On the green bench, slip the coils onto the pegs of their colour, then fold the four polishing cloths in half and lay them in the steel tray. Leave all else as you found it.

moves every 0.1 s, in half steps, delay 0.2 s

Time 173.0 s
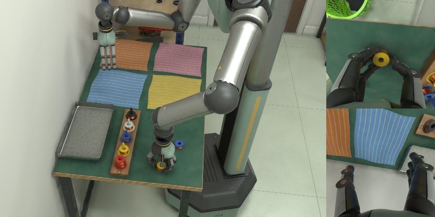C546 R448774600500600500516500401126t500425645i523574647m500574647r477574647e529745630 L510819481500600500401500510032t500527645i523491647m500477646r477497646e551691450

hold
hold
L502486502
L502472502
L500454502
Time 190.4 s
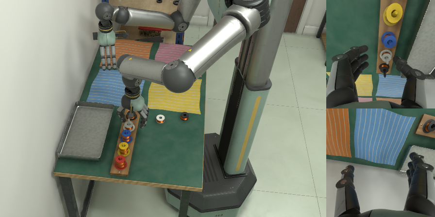C546 R448774600500600500516500401126t500425645i523574647m500574647r477574647e529745630 L483796524500600500400500510059t500539645i523463646m500463647r477463647e520691471

L570510562
L572512561e484522531
L564522554e486528535
L551534547
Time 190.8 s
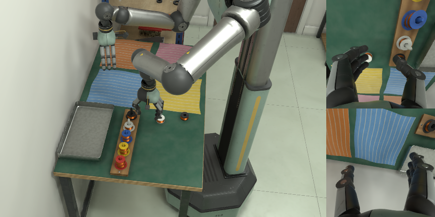C546 R448774600500600500516500401126t500425645i523574647m500574647r477574647e529745630 L499799538500600500400500510058t500539645i523463646m500463647r477463647e518697476

L536548532
L521556517
L510556507
L504548502
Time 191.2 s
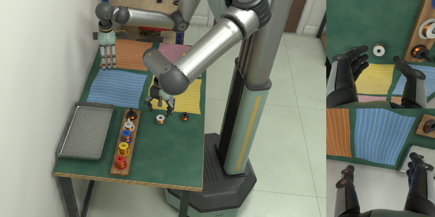C546 R448774600500600500516500401126t500425645i523574647m500574647r477574647e529745630 L508808547500600500400500510058t500539645i523463646m500463647r477463647e518705481

L502536500
L502524500
L502512500
hold
